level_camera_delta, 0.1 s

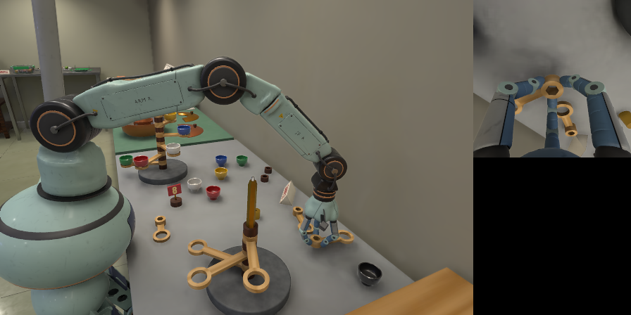R 251 555 667, 0 100 1, -73 0 68, 28, tips 0 -21 146, 19 11 146, -19 11 146. Base. Camera 595, 1 40 92, 100 -2 0

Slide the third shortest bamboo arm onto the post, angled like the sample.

R488452493500506500485t500508497i490494496m509495496
